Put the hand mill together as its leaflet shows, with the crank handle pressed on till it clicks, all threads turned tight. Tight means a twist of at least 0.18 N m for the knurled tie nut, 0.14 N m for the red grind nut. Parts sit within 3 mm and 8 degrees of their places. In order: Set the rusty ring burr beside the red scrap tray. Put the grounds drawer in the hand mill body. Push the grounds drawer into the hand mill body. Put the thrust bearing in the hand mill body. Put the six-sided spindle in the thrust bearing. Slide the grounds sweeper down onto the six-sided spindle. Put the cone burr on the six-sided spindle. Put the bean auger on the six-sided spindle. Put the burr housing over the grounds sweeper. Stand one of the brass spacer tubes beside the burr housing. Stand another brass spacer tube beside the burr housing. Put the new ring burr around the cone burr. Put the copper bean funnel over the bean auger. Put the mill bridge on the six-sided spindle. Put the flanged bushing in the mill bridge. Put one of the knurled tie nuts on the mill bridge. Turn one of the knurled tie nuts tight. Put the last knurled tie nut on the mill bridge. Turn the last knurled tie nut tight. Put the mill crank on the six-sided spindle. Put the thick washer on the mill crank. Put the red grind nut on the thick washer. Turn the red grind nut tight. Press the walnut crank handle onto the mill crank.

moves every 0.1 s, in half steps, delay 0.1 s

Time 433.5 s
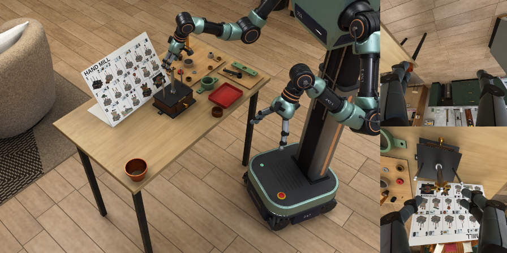C547 R469782616466594507455491411072t500451646i512541647m488538647e559754637 L560758482461589477551500414126t500575645i512426647m488426647e648751490

R505502504501476524500t500509500i500495500m500496500
R504502505501478522500t500511500i500496500
R504506505499480516500t500501500i500497500m500497500
R502508503498484511500t500504499i500493499m500495499
R501506502499490506500t500501500i500499500m500499500
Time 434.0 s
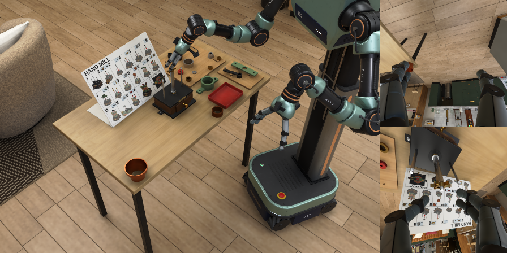C547 R470782616448585499477485404051t500464646i512532647m488532647e570761643 L560758482461589477551500414126t500575645i512426647m488426647e648751490

Rt500505499i500498499m500498499
Rt500503500i500502500m500502500
Ri500499500m500499500
Rt500502500i500501500m500502500
Rt500501500i500501500
hold
R501500502498502497500
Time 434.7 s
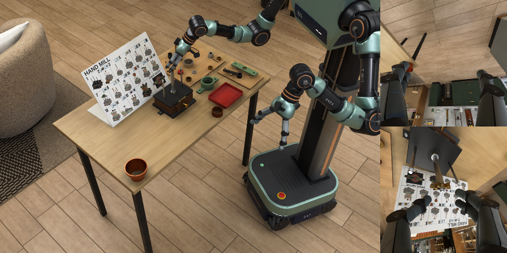C547 R470783616446584497481484403046t500468645i512530646m488531646e571761644 L560758482461589477551500414126t500575645i512426647m488426647e648751490

R500502503496504491500
R500504503493506488500
R498504504492508486500
R498504504494508485500
R500502503494508485500
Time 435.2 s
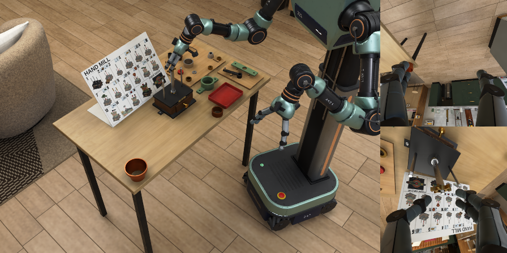C547 R469785617454589495475481405046t500468645i512531646m488531646e568760645 L560758482461589477551500414126t500575645i512426647m488426647e648751490

R500504503494508485500
R500504503494508485500
R500504503494508485500
R500504503492508483500
R500504503491508484500
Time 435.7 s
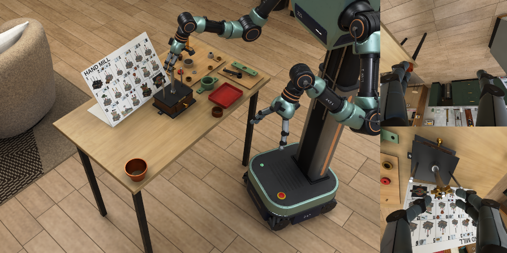C547 R469786617467594493465480408046t500468645i512531646m488531646e561756646 L560758482461589477551500414126t500575645i512426647m488426647e648751490

R498504504492508486500
R500504503493506488500
R502504503496504491500
R502506503498504494500
R501510502
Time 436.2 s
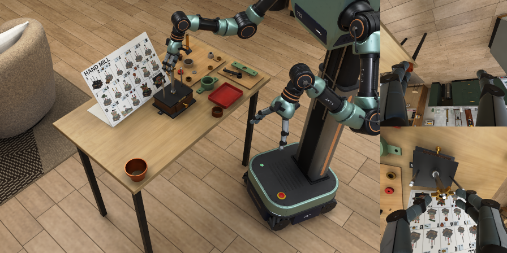C547 R469788617477597489457480412046t500468645i512531646m488531646e556752647 L560758482461589477551500414126t500575645i512426647m488426647e648751490

R501510502
hold
hold
Rt500504500i500496500m500497500
Rt500512500i500488500m500489500
